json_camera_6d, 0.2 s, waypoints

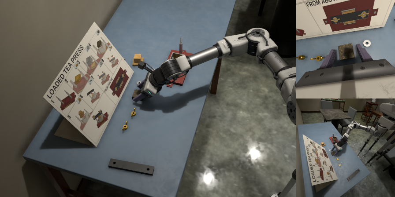R -42 -26 1432, -58 39 72, 23 -77 60, 66. Base. Camera 1127, -6 -62 -78
{"arm": {"position": [-0.042, -0.026, 1.432], "rotation": [-0.782, -0.512, -0.354, 0.231, -0.767, 0.599], "gripper": 0.066}, "base": [0.000, 0.000, 0.000]}

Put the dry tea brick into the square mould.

{"arm": {"position": [-0.042, -0.025, 1.433], "rotation": [-0.784, -0.513, -0.351, 0.234, -0.766, 0.599], "gripper": 0.041}, "base": [0.000, 0.000, 0.000]}
